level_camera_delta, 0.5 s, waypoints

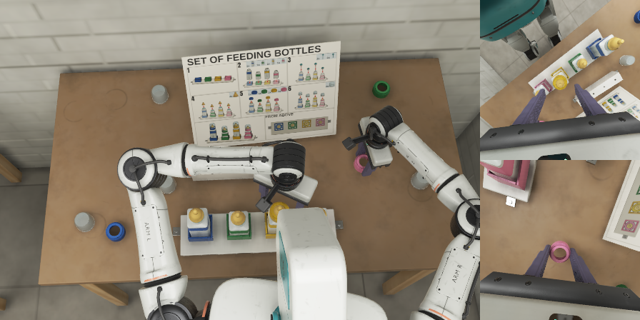R 328 1393 561, 0 100 0, -19 0 98, 50. L 81 1207 388, 0 100 0, -90 0 44, 76. Base. Camera 1446, -1 93 38, 100 1 0

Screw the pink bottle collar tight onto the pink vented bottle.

R500500500500500500490 L499500500 B500500552
